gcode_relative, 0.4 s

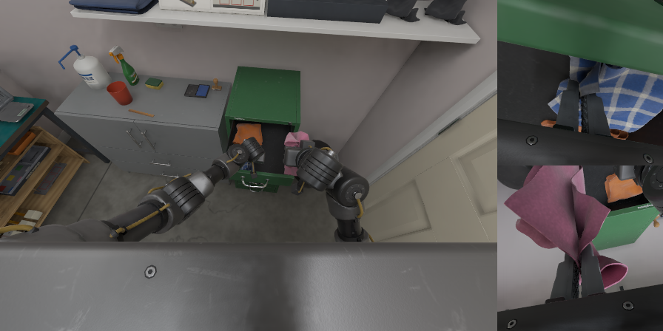R 464 -156 1117, 72 -3 -70, 6 100 3, 5. L 588 -13 847, 34 -1 -94, 12 99 4, 5. Base. Head 0 60. Camera 117 0 1621, 50 0 -87, 0 -100 0

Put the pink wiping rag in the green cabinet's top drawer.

T1 G91 G1 X0.0 Y0.0 Z0.0 A0.0 B0.0 C0.0 S0.0
T2 G91 G1 X-1.0 Y-8.0 Z-0.1 A-2.2 B0.0 C-0.5 S38.2
